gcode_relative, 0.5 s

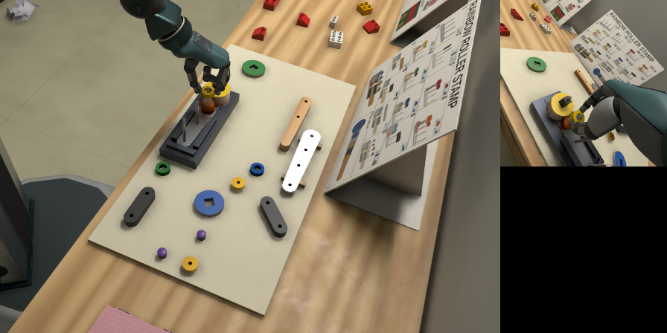R 442 -87 96, 0 0 -100, 97 -26 0, 13, tips 15 28 124, 16 66 125, 6 45 63. Base. Camera 289 -805 763, 22 59 -78, 97 -24 10

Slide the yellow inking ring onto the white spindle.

G91 G1 X0.0 Y0.0 Z-14.2 A0.0 B0.0 C0.0 S0.0
